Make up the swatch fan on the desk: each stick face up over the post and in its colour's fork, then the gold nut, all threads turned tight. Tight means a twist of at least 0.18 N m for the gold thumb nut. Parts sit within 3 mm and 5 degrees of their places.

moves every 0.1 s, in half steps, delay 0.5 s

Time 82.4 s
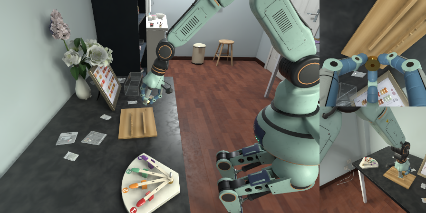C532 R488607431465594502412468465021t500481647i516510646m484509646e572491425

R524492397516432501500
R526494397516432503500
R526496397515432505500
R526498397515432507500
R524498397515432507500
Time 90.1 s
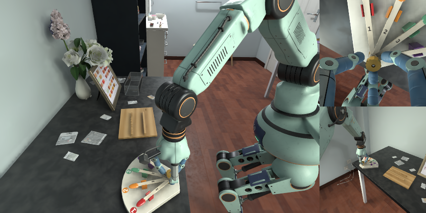C532 R511616340500600500480500598034t500475647i523512647m479513647e568504384

R500500500500396500500
R500500500500396500500
R500500500500396500500
R500500500500396500500
R500500500500394500500
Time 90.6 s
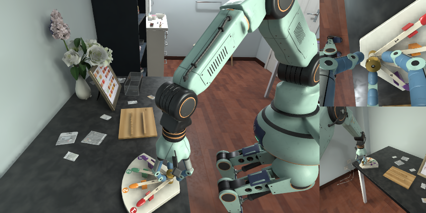C532 R511616340500600500407500538035t500475647i523513647m478513647e568504384

R500500500500396500500
R500500500500398500500
R500500500500396500500
R500500500500396500500
R500500500500396502500
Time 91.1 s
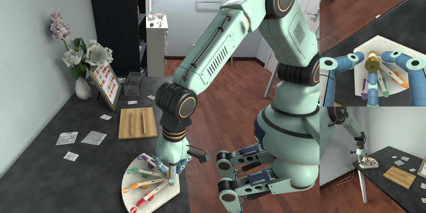C532 R511616340500600499417499444035t500475647i523513647m478513647e568504384

R500500500500396502500
R500500500502396500500
R500500500502394500500
R500500500500394500500
R500500500500396500500
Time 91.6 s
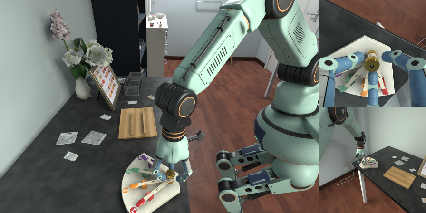C532 R511616340500600499501499400035t500475647i523513647m478513647e567504384

R500500500500396500500
R500500500500396500500
R500500500500394500500
R500500500500404500500
R500500500500440500500
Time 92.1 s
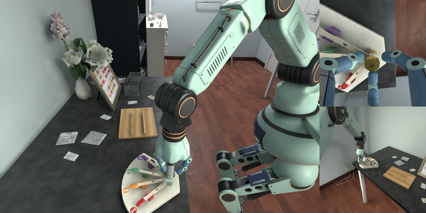C532 R511616340500600499584500445035t500475647i523513647m478513647e568504384

hold
hold
R500500500500500500500
hold
Rt500505500i495497500m504497500
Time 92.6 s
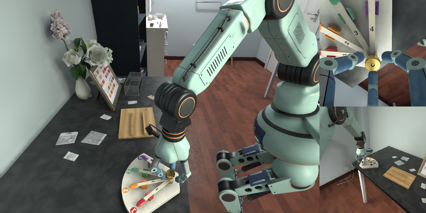C532 R511616340500600500593500538035t500475647i523513647m478513647e567504384

hold
Rt500505500i495497500m504497500
Rt500505500i495497500m504497500
Rt500503500i499500500m504498500
Rt500500499m504498500
Rt500503499i496497498m502499499
Rt500507497i491494496m506497497
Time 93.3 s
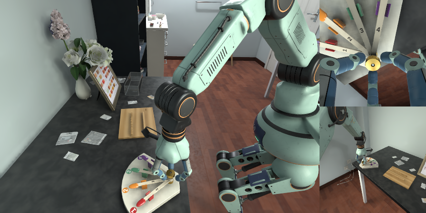C532 R511616340500600500589500546028t500478647i520511647m481511647e567504384

Rt500509497i489494495m507496496
Rt500508497
R500498500500506500500
R500498500500544500500i491494496
R500498500500584500500
R502500500500602500500t500508497i489494495m508495496
R502502500500602500500t500509496i488494494m509494495
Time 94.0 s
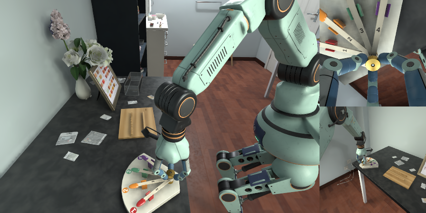C532 R511616341500600500589500546022t500481647i517510647m484509646e567504384

R502502500500602500500t500510496i487493494m510494495
R502500500502604500500
R502500500502604500500i488494495
R502502500500606500500
R502500500500604500500
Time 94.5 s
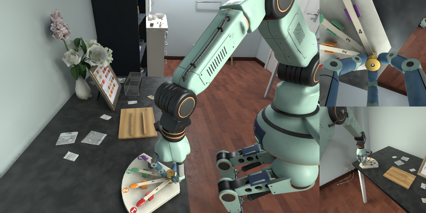C532 R511616340500600500599500486022t500481647i517509647m484509646e567504384

R502500500500604500500
R502502500500604500500i490493494m511494494
R502500500500604500500
R502500500500604498500
R502502498500604498500
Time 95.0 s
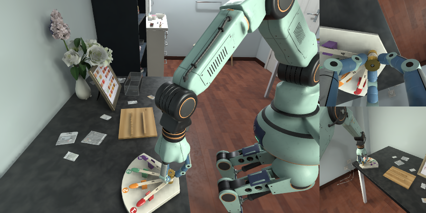C532 R511616341500600500544500410021t500481647i516509647m484508646e568504384

R502502498500606500500
R502500498500606500500
R502500498500606500500
R502502498500604500500
R502500498500602500500
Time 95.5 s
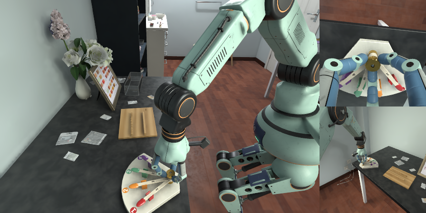C532 R511616341501600500450501413021t500482647i516510647m484509646e567504384

R500500498500604500500
R500502498500606500500i490491495
R500500498500606500500
R500500500500604500500
R500502498500604500500
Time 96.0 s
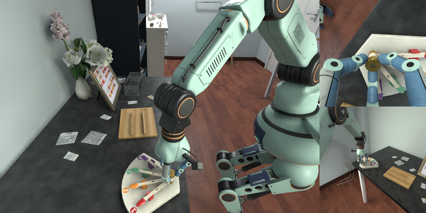C532 R511616341501600500400501494021t500482647i516510646m484509646e567504384

R500502498502604500500
R500500498502606500500
R500500500500606500500
R500502500500604502500
R500502500502604500500i488493494m510492495
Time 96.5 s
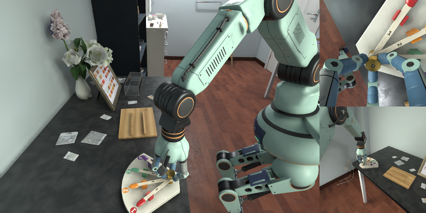C532 R511616341501600499440501580021t500482647i517509647m484510646e567504384

R500500500500598500500
R500502500500562500500
hold
Rt500508497i490494496m508494496
R500500500500500500500t500509496i489493495m509493495
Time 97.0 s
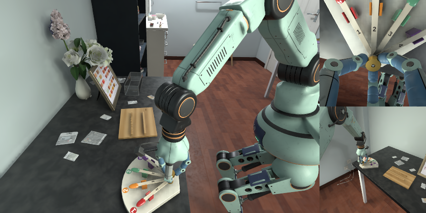C532 R511616341500600499533501594021t500482647i517509647m485510646e567504384

Rt500507497i491495496m507494496
Rt500503499i497498499m503498499
R502498500500494500500t500499500i501500500m499501500
R502498500500456500500t500497500i503502500m497502500
R500498500500418500500t500495500i504502500m496503500
R500500500500400500500t500494499i505503499m495503500
R500500500500396500500t500496499i503502499
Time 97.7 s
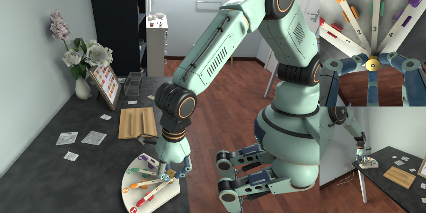C532 R511616341500600499565500576021t500482647i517509647m484509646e567504384

R500500500500394500500
R500500500500396500500
R500500500500396500500t500501500
R500500500500396500500i499500500
R500500500500396500500
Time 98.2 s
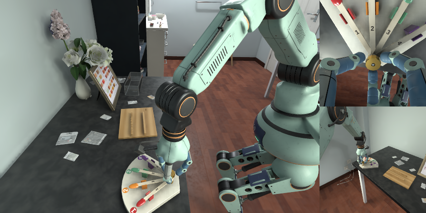C532 R511616341500600499520500598031t500476647i521512647m481512646e568504384

R500500500500396500500
R500500500500394500500
R500500500498396500500
R500500500498396500500
R498500502500398500500
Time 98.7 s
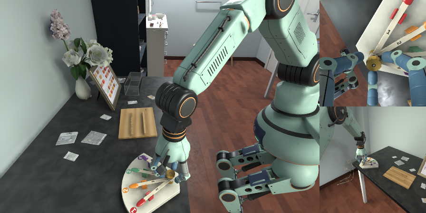C532 R511616341500600500429500570035t500475646i523513646m478513646e568504384

R498500500500396500500
R500500500500396500500
R500500500500396500500
R500500500500396502500
R500500500500396502500
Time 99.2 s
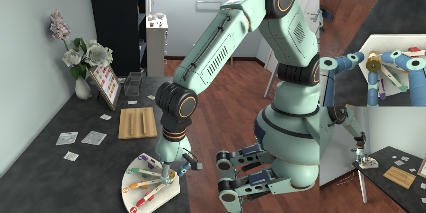C532 R511616341500600499402500480034t500475646i522513646m478513646e568503384

R500500500500396500500
R500500500500396500500
R500500500500396500500
R500500500500396500500
R500500500500398500500
